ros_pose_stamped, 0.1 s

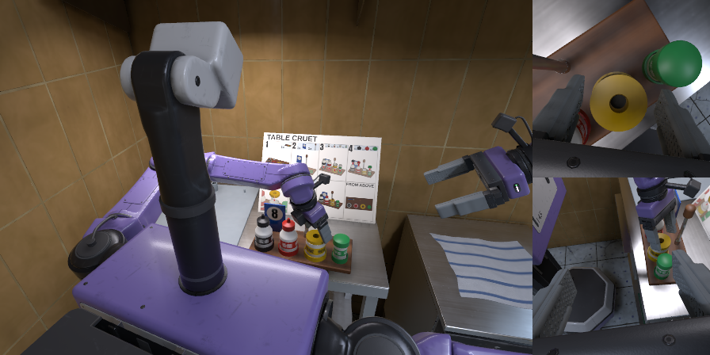R 378 -322 341, -7 84 -53, 98 15 10, 94. L 473 -76 105, 32 -24 -92, -60 -80 0, 69. Base. Camera -185 -207 648, 80 35 -48, 38 -92 -3
right_pose: {position: {x: 0.3782, y: -0.3218, z: 0.3406}, orientation: {x: -0.550, y: -0.681, z: -0.348, w: 0.336}}
right_gripper: {position: 0.0940}
left_pose: {position: {x: 0.4732, y: -0.0759, z: 0.1052}, orientation: {x: 0.929, y: -0.310, z: 0.193, w: 0.064}}
left_gripper: {position: 0.0693}
base: {forward: 0.0000, left: 0.0000, turn_left: 0.000}

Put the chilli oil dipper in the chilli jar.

right_pose: {position: {x: 0.3778, y: -0.3218, z: 0.3406}, orientation: {x: -0.549, y: -0.681, z: -0.348, w: 0.336}}
left_pose: {position: {x: 0.4745, y: -0.0738, z: 0.1660}, orientation: {x: 0.940, y: -0.269, z: 0.200, w: 0.057}}
left_gripper: {position: 0.0463}
base: {forward: -0.0001, left: 0.0000, turn_left: 0.000}
